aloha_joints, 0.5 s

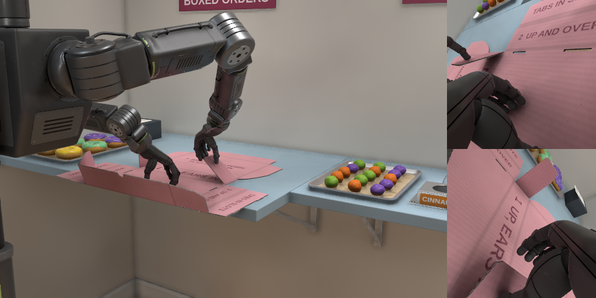R joints 104 21 -140 78 -19 21 101, 602 -80 910, 21 -4 -98, 20 98 0, 50, tips 13 8 104, 18 71 105, 3 71 105, -10 71 102, -23 73 92. L joints 63 24 -92 112 33 -69 61, 425 -45 866, -3 2 -100, -82 57 4, 58, tips 13 -3 105, 18 -73 105, 4 -74 105, -10 -76 102, -23 -78 91. Torso joints 742. Base. Camera -575 -910 1262, 81 54 -22, 55 -83 0
[1.106, 0.411, -1.603, 1.963, 0.574, -1.208, 1.063, 0.72, 0.013, -0.003, 0.105, 0.018, -0.073, 0.105, 0.004, -0.074, 0.105, -0.010, -0.076, 0.102, -0.023, -0.078, 0.091, 1.823, 0.373, -2.440, 1.353, -0.327, 0.364, 1.766, 0.62, 0.013, 0.008, 0.104, 0.018, 0.071, 0.105, 0.003, 0.071, 0.105, -0.010, 0.071, 0.102, -0.023, 0.073, 0.092, 0.742, 0.000, 0.000, 0.000]

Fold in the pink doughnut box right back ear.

[1.100, 0.397, -1.612, 1.926, 0.595, -1.204, 1.048, 0.79, 0.013, -0.003, 0.104, 0.018, -0.080, 0.105, 0.004, -0.078, 0.106, -0.010, -0.076, 0.102, -0.023, -0.078, 0.091, 1.731, 0.312, -2.422, 1.271, -0.334, 0.338, 1.788, 0.61, 0.013, 0.009, 0.105, 0.018, 0.071, 0.105, 0.003, 0.071, 0.105, -0.010, 0.071, 0.102, -0.023, 0.073, 0.092, 0.742, 0.000, 0.000, 0.000]
